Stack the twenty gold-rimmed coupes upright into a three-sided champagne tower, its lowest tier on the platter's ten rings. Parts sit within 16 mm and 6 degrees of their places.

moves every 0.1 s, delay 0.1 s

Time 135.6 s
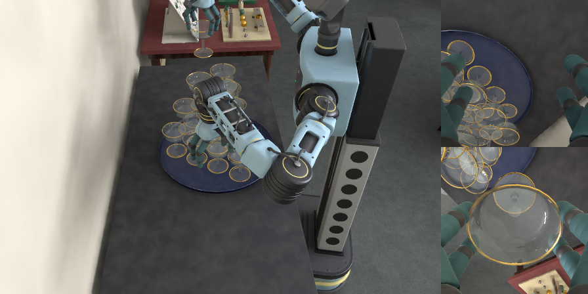C544 R480665572500600500414500550070t519457631i519544631m481543631r481456631e538637615 L490709458501600500417501444091t519553631i519446631m481448632r481553631e536671399

R518474433e493480455 L499516487
R520482431e493484456 L500509493
R521489430e493487456
R521495435e494491459
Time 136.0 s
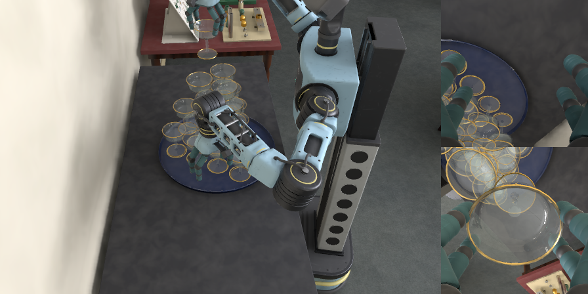C544 R485655552500600500414500550070t519457631i519544631m481543631r481456631e536630601 L489715453500600500417500444091t519553631i519446631m481448632r481553631e541674398

R519498442e496493462
R516500454
R511500467
R508500480
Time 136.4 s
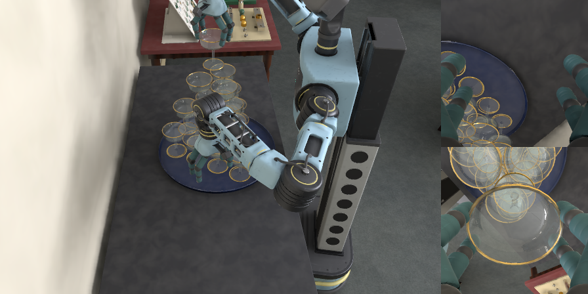C544 R491654533500600501414500550070t519457631i519544631m481543631r481456631e535627589 L489716452500600500417500444091t519553631i519446631m481448632r481553631e541674397

hold
L501499501
hold
hold
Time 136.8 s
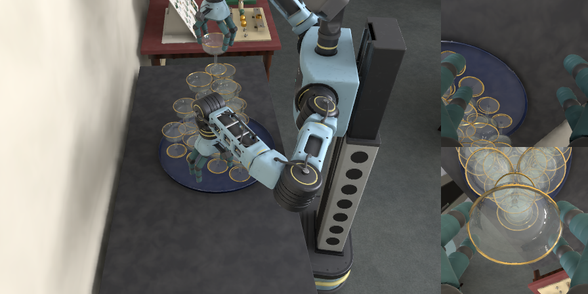C544 R492654528500600500414500550070t519457631i519544631m481543631r481456631e535627586 L489716452500600500417500444091t519553631i519446631m481448632r481553631e541674397

hold
hold
R501500502 L501499501
R502500504 L501499503
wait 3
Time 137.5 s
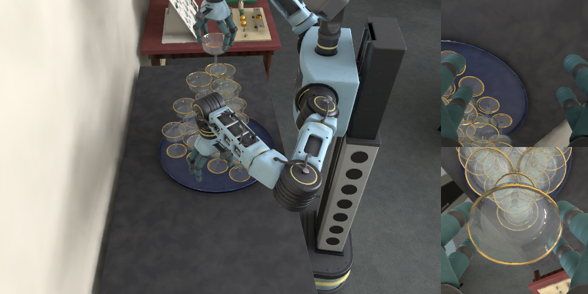C544 R492655528500600500414500550070t519457631i519544631m481543631r481456631e535627586 L489716453500600500417500444091t519553631i519446631m481448632r481553631e541674398

hold
R500504501
R500509501
R499515501
R499517501
